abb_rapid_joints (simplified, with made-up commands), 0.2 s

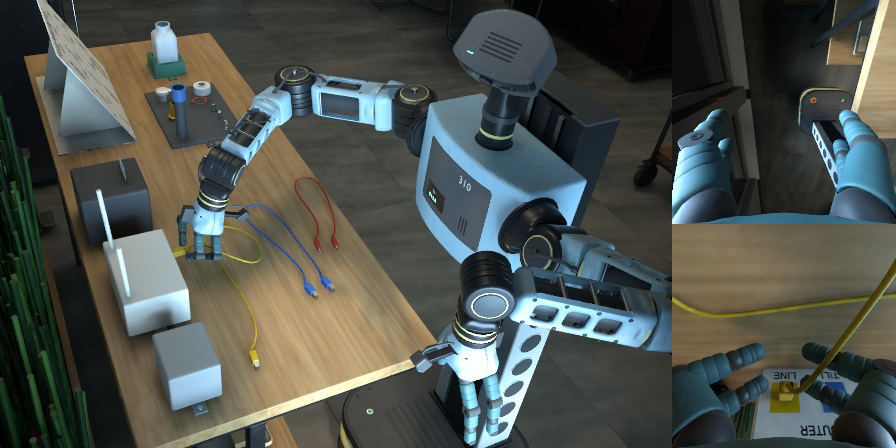R joints 82 54 -88 99 70 -72 -42, 564 -243 860, 34 0 -94, 0 100 0, 31, tips 19 -24 109, 19 23 109, -19 23 109, -19 -23 109. L joints 20 109 0 121 -64 98 -60, 342 370 1041, 0 0 -100, 0 -100 0, 112, tips 19 66 131, 19 -66 131, -19 -66 131, -19 66 131. Torso joints 626. Base. Camera 817 835 1863, -37 -68 -64, -90 42 7
T_ROB_R: MoveAbsJ [82.0,53.8,-88.0,99.2,69.6,-72.4,-41.9], v10, fine, tool0;
T_ROB_R: g_MoveTo 30.6;
T_ROB_R: Set_thumb [18.6,-23.5,109.2];
T_ROB_R: Set_index [18.6,23.2,109.3];
T_ROB_R: Set_middle [-18.6,23.5,109.0];
T_ROB_R: Set_ring [-18.6,-23.2,109.1];
T_ROB_L: MoveAbsJ [19.8,108.5,0.4,121.0,-63.9,98.1,-60.3], v10, fine, tool0;
T_ROB_L: g_MoveTo 111.7;
T_ROB_L: Set_thumb [18.6,66.1,131.1];
T_ROB_L: Set_index [18.6,-66.1,131.0];
T_ROB_L: Set_middle [-18.6,-66.1,131.0];
T_ROB_L: Set_ring [-18.6,66.1,131.0];
Set_torso [626.4];
Set_base [0.0,0.0,0.0];

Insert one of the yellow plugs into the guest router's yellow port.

T_ROB_R: MoveAbsJ [82.3,54.6,-87.8,100.7,69.9,-73.0,-41.4], v40, fine, tool0;
T_ROB_R: g_MoveTo 30.4;
T_ROB_R: Set_thumb [18.6,-23.7,109.2];
T_ROB_R: Set_index [18.6,23.2,109.1];
T_ROB_R: Set_middle [-18.6,23.2,109.3];
T_ROB_R: Set_ring [-18.6,-23.2,109.0];
T_ROB_L: MoveAbsJ [19.7,108.5,0.5,121.0,-63.9,98.1,-60.3], v10, fine, tool0;
